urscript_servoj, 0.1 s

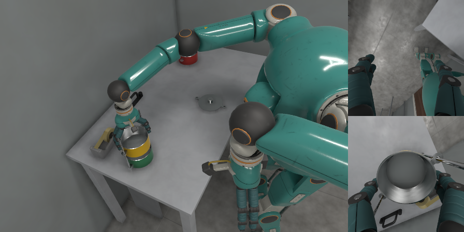R joints 97 20 -80 44 93 -82 15, 598 -32 132, 1 0 -100, 88 48 1, 110, tips 0 -64 147, 12 64 147, -12 63 148. L joints 25 121 5 128 -54 85 -48, 286 334 340, 0 0 -100, 0 -100 0, 126, tips 0 75 145, 12 -74 147, -12 -74 147. Torso joints 473. Base. Camera 393 614 903, 4 -69 -72, -99 4 -10
servoj([1.6887, 0.3575, -1.4020, 0.7729, 1.6213, -1.4312, 0.2581]) # right
rq_move(32) # right
set_thumb([0.000, -0.064, 0.147]) # right
set_index([0.012, 0.064, 0.147]) # right
set_middle([-0.012, 0.063, 0.148]) # right
servoj([0.4337, 2.1158, 0.0879, 2.2426, -0.9470, 1.4881, -0.8372]) # left
rq_move(0) # left
set_thumb([0.000, 0.075, 0.145]) # left
set_index([0.012, -0.074, 0.147]) # left
set_middle([-0.012, -0.074, 0.147]) # left
set_torso([0.473])
set_base([0.000, 0.000, 0.0000])

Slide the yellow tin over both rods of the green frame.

servoj([1.6591, 0.3361, -1.4127, 0.7436, 1.6096, -1.3984, 0.2433]) # right
rq_move(62) # right
set_thumb([0.000, -0.048, 0.149]) # right
set_index([0.012, 0.051, 0.149]) # right
set_middle([-0.012, 0.051, 0.149]) # right
servoj([0.4275, 2.1176, 0.0899, 2.2420, -0.9469, 1.4850, -0.8392]) # left
set_base([0.000, 0.000, -0.0003])
